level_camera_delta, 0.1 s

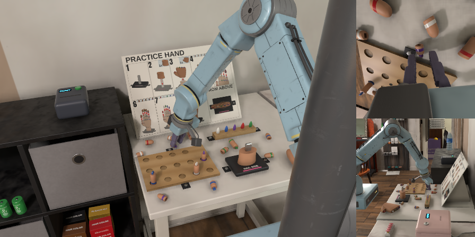R -30 580 813, -29 95 10, 68 13 72, 24. Base. Camera 608, -2 51 86, 100 3 0

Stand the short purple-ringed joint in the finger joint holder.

R497509501500500500486 B500500500
